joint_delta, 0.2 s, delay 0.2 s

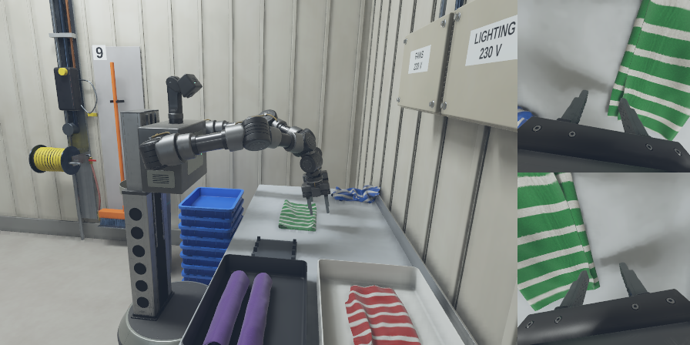R joints 105 0 -123 59 -62 19 63, 689 -97 65, 21 0 -98, 98 -1 21, 56. L joints 104 -3 -124 54 -62 21 62, 693 74 64, 21 0 -98, -98 1 -21, 56. Torso joints 625. Base. Camera 609 -1401 558, -13 96 -25, 99 14 1

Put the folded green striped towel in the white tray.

R504502454468481619458500 L496500470460459607445500 T499 B500500500
